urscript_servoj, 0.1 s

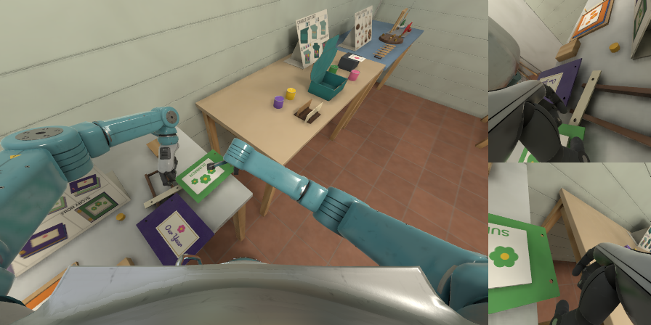R joints 42 1 -61 83 3 -81 58, 494 35 894, 0 0 -100, 100 5 0, 29, tips 16 16 107, 16 77 107, 7 44 74. L joints 75 29 -95 56 103 -101 -150, 440 271 894, -1 0 -100, 100 5 -1, 29, tips 16 -17 107, 16 -77 108, 6 -44 74. Torso joints 388. Base. Head 0 54. Camera 116 0 1434, 58 0 -81, 0 -100 0
servoj([0.7411, 0.0213, -1.0588, 1.4456, 0.0499, -1.4135, 1.0122]) # right
rq_move(177) # right
set_thumb([0.016, 0.016, 0.107]) # right
set_index([0.016, 0.077, 0.107]) # right
set_middle([0.007, 0.044, 0.074]) # right
servoj([1.3016, 0.5007, -1.6590, 0.9693, 1.7896, -1.7664, -2.6162]) # left
rq_move(179) # left
set_thumb([0.016, -0.017, 0.107]) # left
set_index([0.016, -0.077, 0.108]) # left
set_middle([0.006, -0.044, 0.074]) # left
set_torso([0.388])
set_base([0.000, 0.000, 0.0000])
set_head([0.0013, 0.9480])

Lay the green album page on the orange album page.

servoj([0.7164, 0.0099, -1.0746, 1.3800, 0.0230, -1.3401, 1.0233]) # right
set_thumb([0.016, 0.015, 0.107]) # right
set_index([0.016, 0.078, 0.107]) # right
servoj([1.2580, 0.4607, -1.6602, 0.8945, 1.7658, -1.7338, -2.6557]) # left
rq_move(178) # left
set_thumb([0.016, -0.016, 0.107]) # left
set_base([0.000, 0.000, 0.0002])
